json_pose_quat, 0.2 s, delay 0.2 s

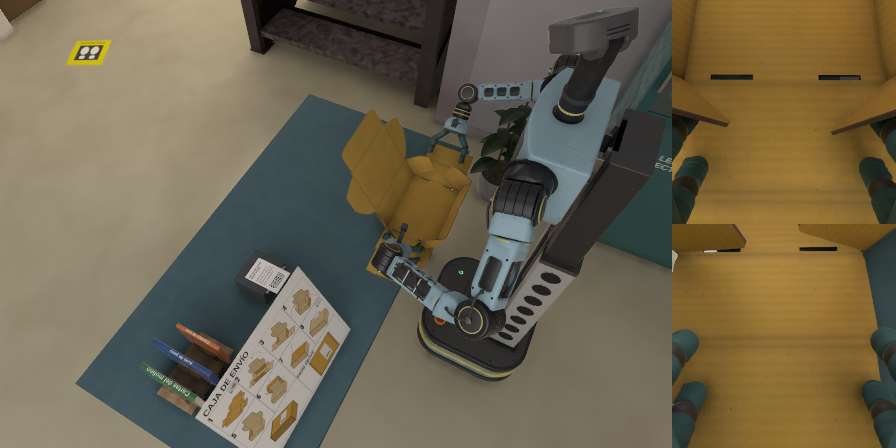R 345 -230 808, -2 71 -71, 100 2 0, 100, tips 18 -58 131, 19 59 131, -19 59 131, -19 -59 131. L 323 196 812, 1 -66 -75, -100 -2 0, 99, tips 18 58 131, 19 -57 131, -19 -58 131, -19 58 131. Base. Camera 108 932 2121, 29 -46 -84, -88 -48 -4
{"right": {"position": [0.345, -0.230, 0.808], "rotation": [0.274, -0.645, -0.661, -0.267], "gripper": 0.100, "thumb": [0.018, -0.058, 0.131], "index": [0.019, 0.059, 0.131], "middle": [-0.019, 0.059, 0.131], "ring": [-0.019, -0.059, 0.131]}, "left": {"position": [0.323, 0.196, 0.812], "rotation": [0.247, 0.668, -0.654, 0.253], "gripper": 0.099, "thumb": [0.018, 0.058, 0.131], "index": [0.019, -0.057, 0.131], "middle": [-0.019, -0.058, 0.131], "ring": [-0.019, 0.058, 0.131]}, "base": [0.000, 0.000, 0.000]}

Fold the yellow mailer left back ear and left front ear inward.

{"right": {"position": [0.345, -0.229, 0.804], "rotation": [0.273, -0.646, -0.661, -0.267], "index": [0.019, 0.058, 0.130], "middle": [-0.019, 0.058, 0.131], "ring": [-0.019, -0.053, 0.132]}, "left": {"position": [0.325, 0.138, 0.810], "rotation": [0.178, 0.690, -0.677, 0.183], "gripper": 0.100, "thumb": [0.019, 0.059, 0.131], "index": [0.019, -0.058, 0.131], "ring": [-0.019, 0.057, 0.132]}}
